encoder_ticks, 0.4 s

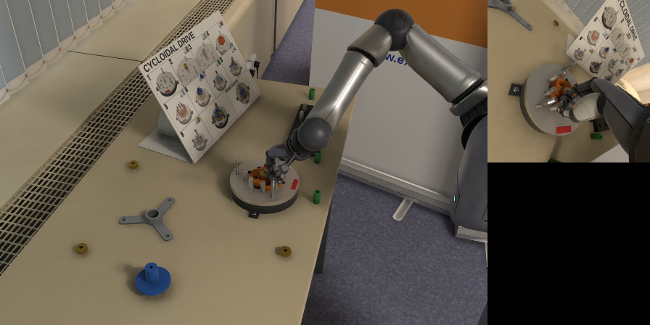R joints 125 20 44 108 78 67 -59, 515 -75 76, 0 0 -100, 81 -58 0, 3, tips 13 31 104, 19 51 105, 5 43 105, -8 35 50. Torso joints 755. Base. Camera 306 917 903, 22 -76 -61, -96 -28 0
3471,2279,2550,3279,2931,2816,1377,3,13,31,104,19,51,105,5,43,105,-8,35,50,755,0,0,2048

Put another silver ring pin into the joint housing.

3464,2276,2547,3277,2925,2812,1383,0,14,36,103,19,48,104,5,43,104,-8,35,50,755,0,0,2048
